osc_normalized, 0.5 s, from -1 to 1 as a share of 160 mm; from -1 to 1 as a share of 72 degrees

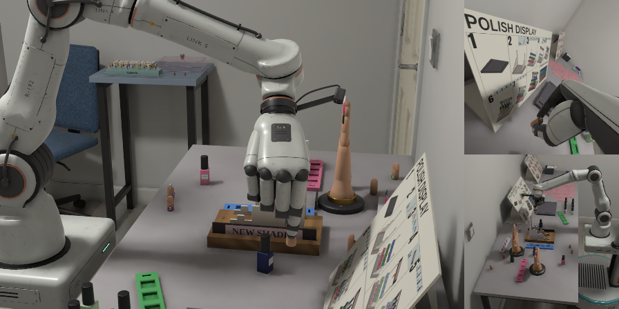R 612 -71 133, 1 0 -100, 12 -99 0, 3, tips 22 48 176, 23 82 178, 9 62 93, -14 58 83, -30 59 75. Base. Camera 696 -1104 627, -17 93 -33, 98 18 -1

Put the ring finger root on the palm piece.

[-0.094, 0.527, 0.450, 0.000, 0.003, 0.192, 1.00, 0.000, 0.000, 0.000, 0.000, 0.000, 0.000, 0.001, 0.007, -0.014, 0.003, 0.010, -0.008, -0.001, 0.003, -0.009, 0.000, 0.000, 0.000]
